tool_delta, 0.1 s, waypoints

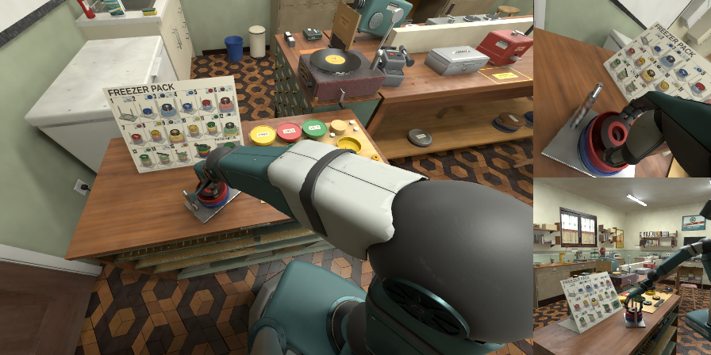R -187 523 318, -6 100 -5, -63 0 78, 61, tips 15 9 125, 21 85 126, 3 85 125. Base. Head 30 56. Camera 1421, 0 83 56, 100 0 0

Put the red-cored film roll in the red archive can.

R500500503499500501485t500510500i500494500m500495499 B500500500 E497500
